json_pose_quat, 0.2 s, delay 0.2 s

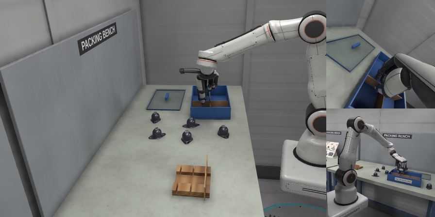R 589 -156 70, 2 -8 -100, 28 -96 8, 14, tips 21 49 177, 34 85 178, 9 84 178, -14 57 93, -31 56 84. Base. Camera 218 1177 655, 37 -83 -42, -92 -38 -6
{"arm": {"position": [0.589, -0.156, 0.070], "rotation": [0.041, 0.989, 0.142, 0.003], "gripper": 0.014, "thumb": [0.021, 0.049, 0.177], "index": [0.034, 0.085, 0.178], "middle": [0.009, 0.084, 0.178], "ring": [-0.014, 0.057, 0.093], "little": [-0.031, 0.056, 0.084]}, "base": [0.000, 0.000, 0.000]}

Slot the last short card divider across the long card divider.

{"arm": {"position": [0.574, -0.109, 0.122], "rotation": [0.035, 0.979, 0.201, 0.003], "gripper": 0.017, "thumb": [0.021, 0.048, 0.177], "middle": [0.009, 0.085, 0.178], "ring": [-0.014, 0.056, 0.093], "little": [-0.030, 0.056, 0.084]}}
